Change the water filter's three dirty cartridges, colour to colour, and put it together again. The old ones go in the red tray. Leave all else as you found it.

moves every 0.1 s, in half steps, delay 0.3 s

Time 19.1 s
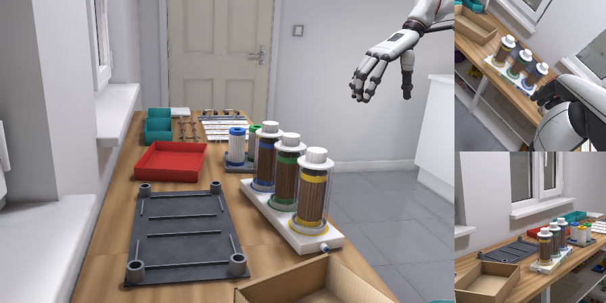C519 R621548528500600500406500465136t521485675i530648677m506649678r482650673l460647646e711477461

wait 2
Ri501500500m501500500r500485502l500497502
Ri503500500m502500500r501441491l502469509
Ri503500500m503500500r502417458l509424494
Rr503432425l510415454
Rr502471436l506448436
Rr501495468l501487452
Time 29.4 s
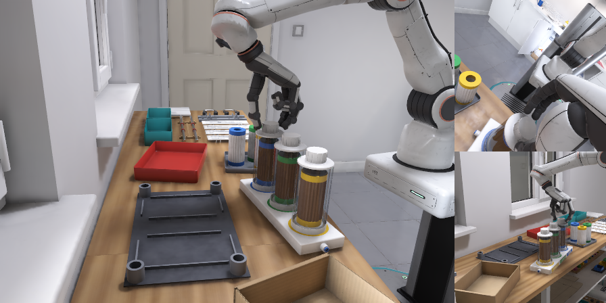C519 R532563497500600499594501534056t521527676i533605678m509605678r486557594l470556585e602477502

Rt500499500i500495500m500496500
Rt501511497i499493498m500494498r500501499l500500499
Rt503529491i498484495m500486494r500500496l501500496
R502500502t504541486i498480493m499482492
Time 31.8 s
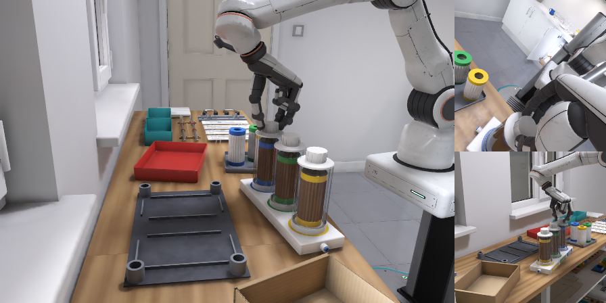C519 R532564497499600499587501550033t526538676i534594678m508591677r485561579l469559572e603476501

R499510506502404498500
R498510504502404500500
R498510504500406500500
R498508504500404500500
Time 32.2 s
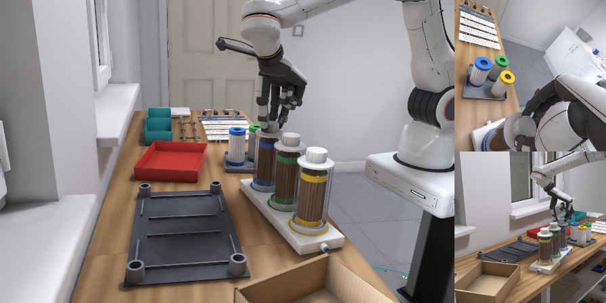C519 R532564497500600499547501588033t526538676i534593678m508591677r485561579l469559572e613471499

R498506504502404500500
R498506502502406502500
R498504502500406502500
R500504502500406502500t503548481
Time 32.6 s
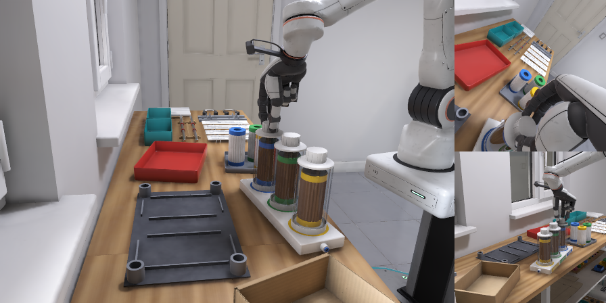C519 R532563497501600499478501598033t525537676i534593678m508591677r485561579l469559572e631464504

R500504502500416502500
R500502500500428502500
R500502500498436502500
R502502500498446502500
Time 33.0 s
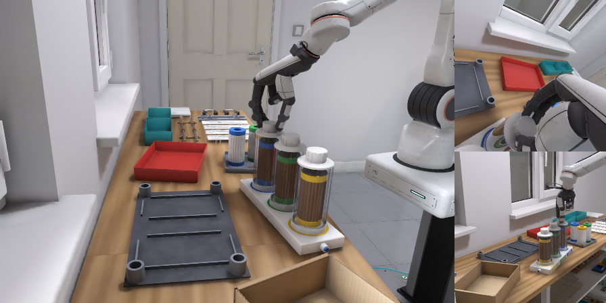C519 R532563497501600500420501560033t525538676i534593678m508591677r485561579l469559572e650462512

R502502500498458502500
R502502498498464500500
R502502498498464500500
R502502498498462500500t504548481
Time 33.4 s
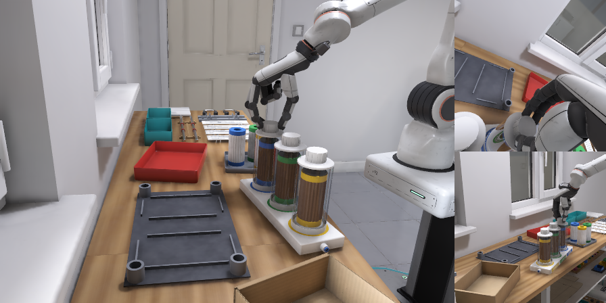C519 R532563497501600501402500521033t526538676i534593678m508591677r485561579l469559572e660462514

R504502498498462500500
R504502498498464500500
R504502498498464500500
R504502496498462500500
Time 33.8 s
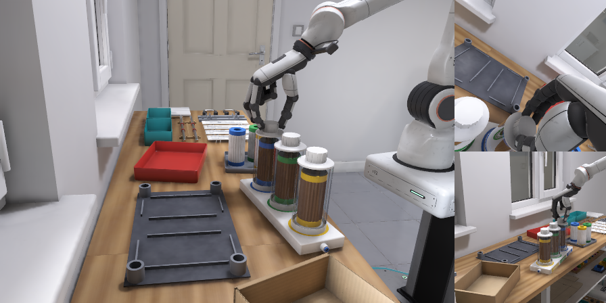C519 R532563498500600501400500493033t526538676i534593678m508591677r485561579l469559572e661462513

R504500496498462500500
R504500496498460498500
R504500496496454498500
R504500496496448498500
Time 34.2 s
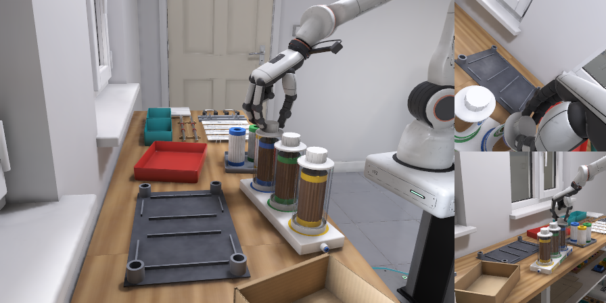C519 R532563498500600501406500466033t526538676i534593678m508591677r485561579l469559572e659462512

R504498496498446500500
R504498496498436498500
R504498498498428498500t505548481
R504498498496418498500
